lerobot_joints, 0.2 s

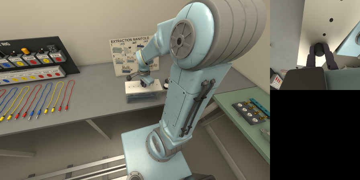R joints -6 7 -4 128 -13 53 55, 404 10 146, 1 0 -100, -93 -37 -1, 21. Torso joints 487. Base. Head -15 52. Camera 13 165 608, 60 -16 -79, -26 -97 0
{"j1.pos": -5.5, "j2.pos": 6.6, "j3.pos": -4.3, "j4.pos": 127.7, "j5.pos": -13.0, "j6.pos": 52.9, "j7.pos": 54.8, "grip.pos": 29, "t1.pos": 486.9, "forward.pos": 0.0, "left.pos": 0.0, "turn_left.pos": 0.0, "pan.pos": -15.0, "tilt.pos": 51.9}

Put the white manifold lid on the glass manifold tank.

{"j1.pos": -5.5, "j2.pos": 7.1, "j3.pos": -4.3, "j4.pos": 128.2, "j5.pos": -12.7, "j6.pos": 51.8, "j7.pos": 55.1, "grip.pos": 0, "t1.pos": 487.1, "forward.pos": 0.0, "left.pos": 0.1, "turn_left.pos": 0.0, "pan.pos": -15.0, "tilt.pos": 51.9}
